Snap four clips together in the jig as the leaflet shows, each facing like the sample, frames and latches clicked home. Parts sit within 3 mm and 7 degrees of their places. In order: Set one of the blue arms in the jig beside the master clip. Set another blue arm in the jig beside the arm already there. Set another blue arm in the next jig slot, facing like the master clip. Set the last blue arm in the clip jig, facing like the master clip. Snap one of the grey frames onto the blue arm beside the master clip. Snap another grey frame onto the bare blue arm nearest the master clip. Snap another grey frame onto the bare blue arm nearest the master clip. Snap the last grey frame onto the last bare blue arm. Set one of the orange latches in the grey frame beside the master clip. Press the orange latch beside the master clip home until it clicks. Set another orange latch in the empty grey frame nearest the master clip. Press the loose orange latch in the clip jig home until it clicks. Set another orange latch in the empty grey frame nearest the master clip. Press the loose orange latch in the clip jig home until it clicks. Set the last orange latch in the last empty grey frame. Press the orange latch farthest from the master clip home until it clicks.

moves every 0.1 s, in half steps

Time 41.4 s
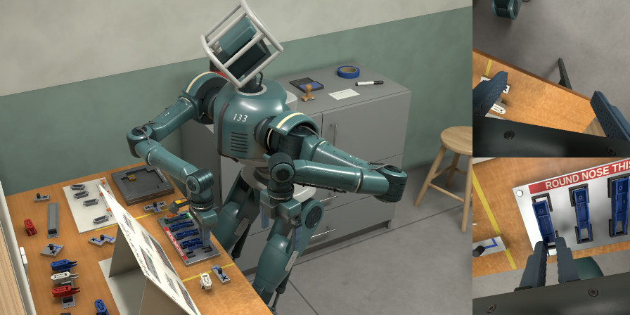C530 R468774596500600500457500590014e421717654 L523742560501600500562500421110e595707570

R498522498
R500516500
R502510500
R500508500
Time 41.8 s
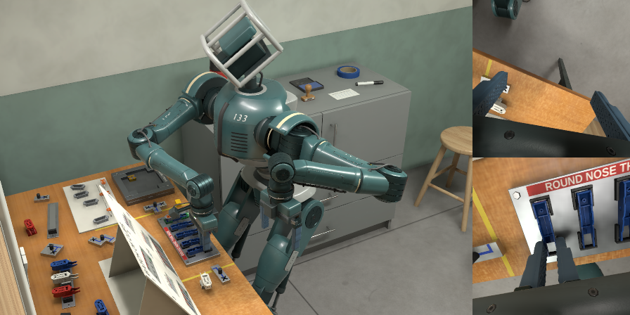C530 R468778596500600500457500590014e421718654 L523742560501600500562500421110e595707570

R500506500
R500504500500502500510
hold
R500500500500500500500
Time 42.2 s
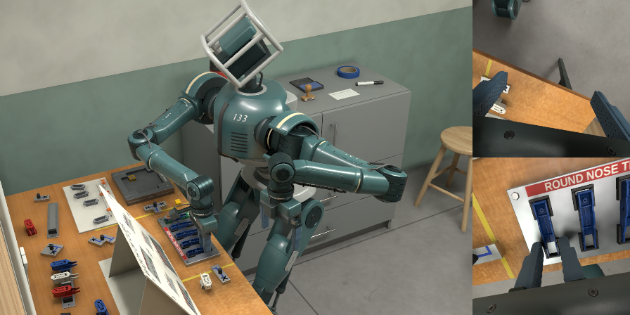C530 R468779596500600500458500591024e421719654 L523742560501600500562500421110e595707570

hold
hold
hold
R500488500
R498474502
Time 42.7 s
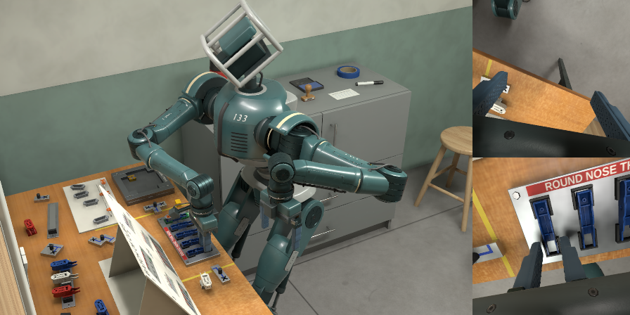C530 R468777596500600500457500590024e421719654 L523742560501600500562500421110e595707570

R491460507
R480454513500500500507
R464460525
R450468535
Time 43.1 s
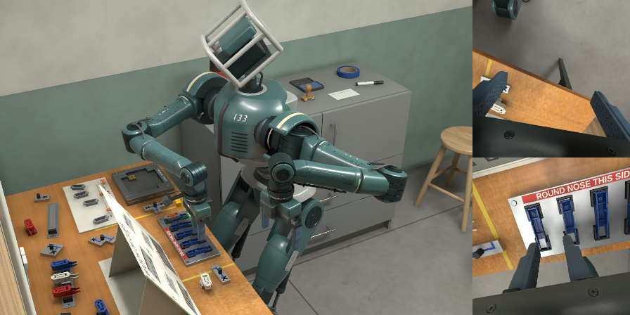C530 R462768600500600500457500590031e416714657 L523742560501600500562500421110e595707570

R434478548
R422484557
R409490565
R400496571
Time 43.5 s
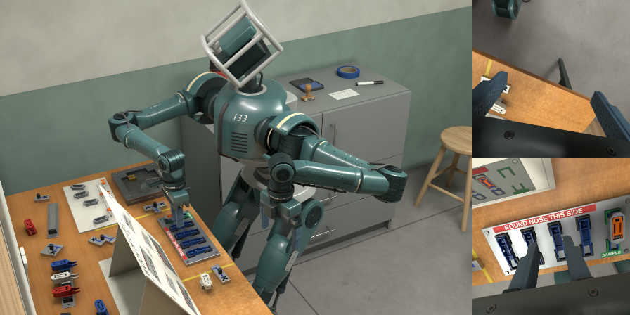C530 R445765613500600500457500590031e403712672 L523742560501600500562500421110e595707570

R397500575502498500500
R395502575
R398500573
R395500575
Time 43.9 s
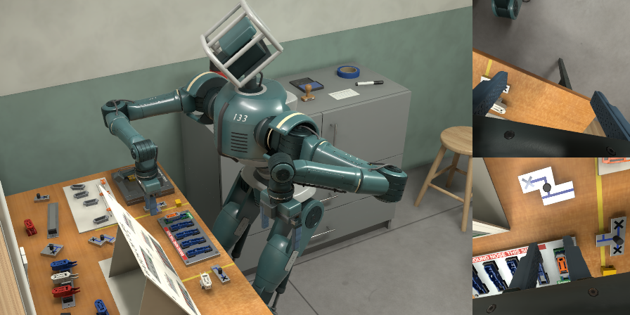C530 R422765629500600500456500590031e393712695 L523742560501600500562500421110e595707570

R395500575
R396502573502498502500
R396500573
R396500573e504490592
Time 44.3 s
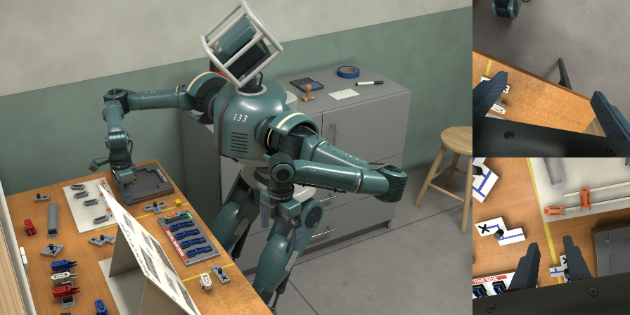C530 R400765646500600501456500590031e391711718 L523742560501600500562500421110e595707570

R396500573e508486580
R396500573
R395502575
R394502572
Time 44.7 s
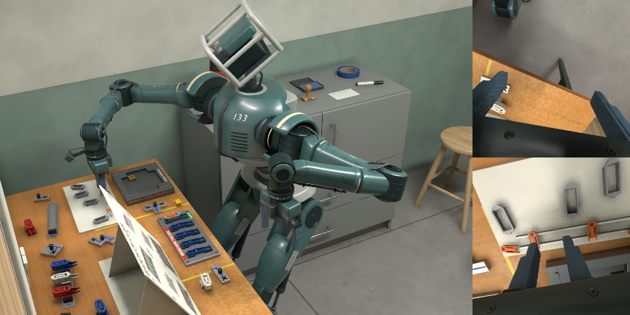C530 R377765663501600501456500590031e393709734 L523742560501600500562500421110e595707570

R400508569502498502500
R407514564
R423522555
R441528541
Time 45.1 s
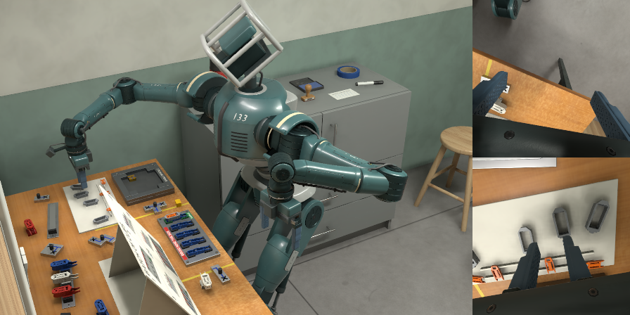C530 R359769676500600501455499589031e395710741 L523742561501600500562500421110e595707570

R466530523
R487526508
R498516502
R500508500
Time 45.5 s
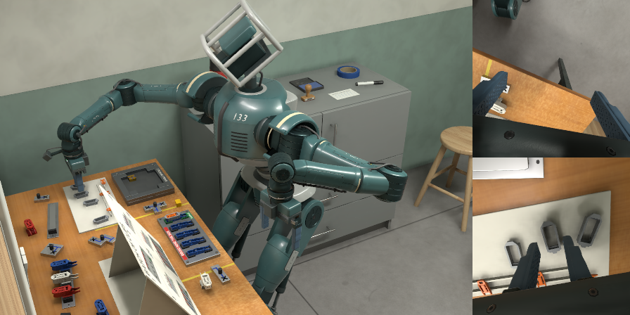C530 R356773678500600501455499589031e396711741 L523742560501600500562500421110e595707570

hold
hold
hold
R500504500
R500512500
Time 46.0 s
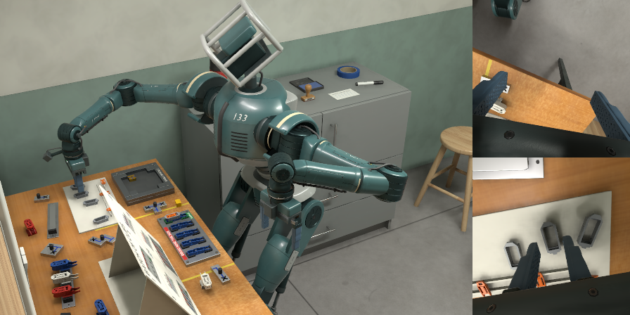C530 R356774678500600501455499589031e396712741 L523742560501600500562500421110e595707570

R500522502500498500500
R502526502
R502524500500498500500
R500518498
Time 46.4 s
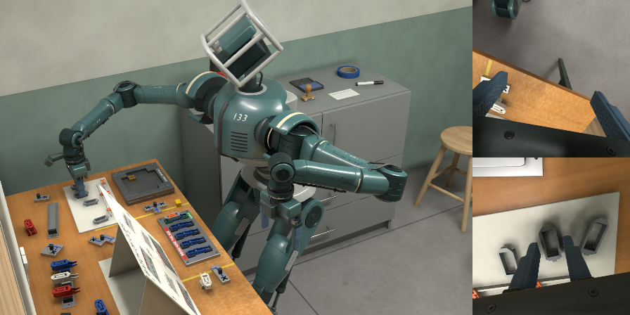C530 R356779678500600501454499589031e396713741 L523742560501600500562500421110e595707570

R500512500
R500510500
hold
R500504500
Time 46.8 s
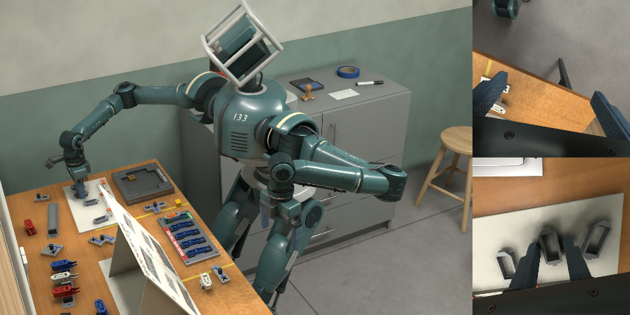C530 R356781678500600501454499589031e396714740 L523742560501600500562500421110e595707570

R500502500498500500487
R500500500
hold
hold
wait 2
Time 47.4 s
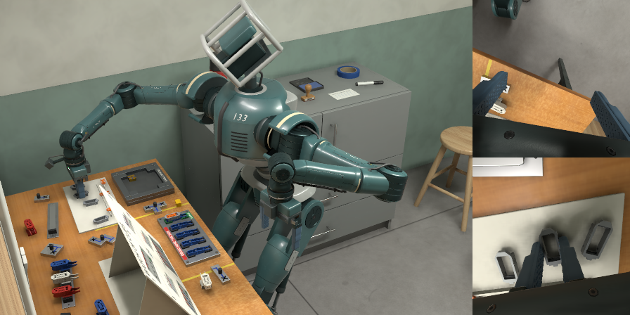C530 R356781678500600500454499589021e396714741 L523742560501600500562500421110e595707570

R500488500500500500492
R500474500
R507460497e499480504
R516452490
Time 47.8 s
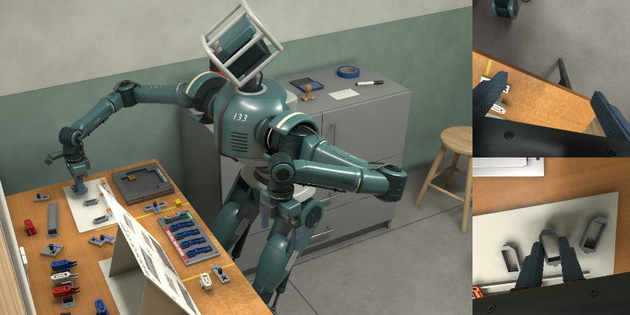C530 R357776678500600500454500589021e396712741 L523742560501600500562500421110e595707570

R529452482
R544458477
R558468467
R569478460
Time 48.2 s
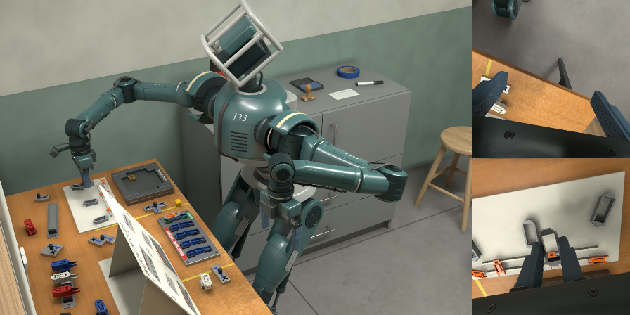C530 R366767673499600500454499589021e396709741 L523742561501600500562500421110e595707570

R585486450500502500500
R598492442
R605496439
R607498440e486498445
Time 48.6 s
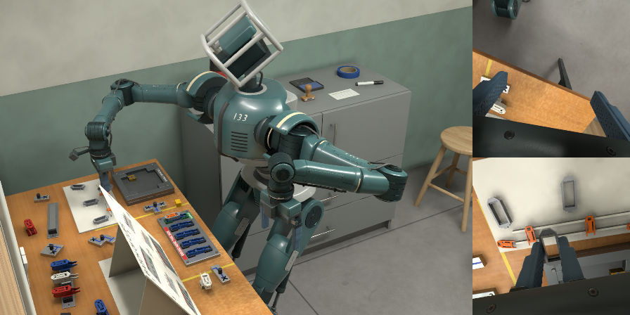C530 R385765660499600501454499589021e394710735 L523742560501600500562500421110e595707570

R607500440500502498500
R607500438
R607502438500502500500
R607500438500502500500
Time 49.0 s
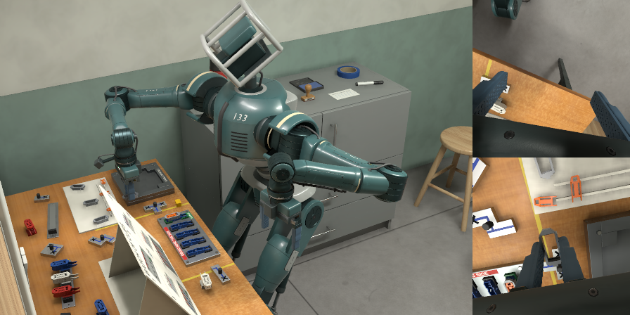C530 R408765647498600501456498590021e391710719 L523742560501600500562500421110e595707570

R607500440
R607502440
R602506441500502500500
R596510444e526504399
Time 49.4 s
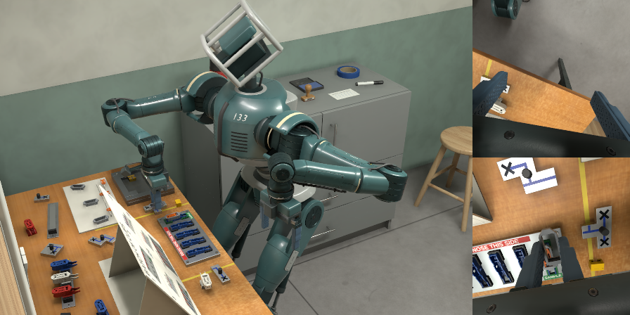C530 R431765633498600501456498590021e393712697 L523742560501600500562500421110e595707570

R580518452
R560522463
R536524479
R518522491
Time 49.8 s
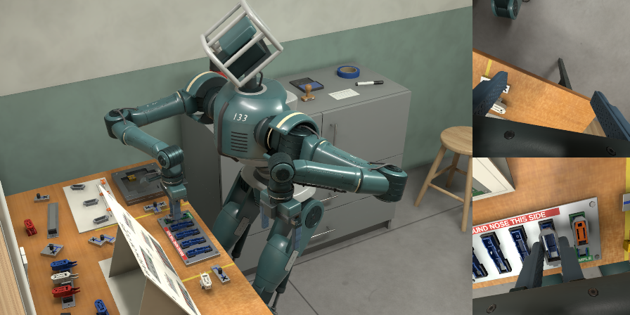C530 R444770625498600501457498590021e398714682 L523742560501600500562500421110e595707570

R504514499
R500506500
hold
hold
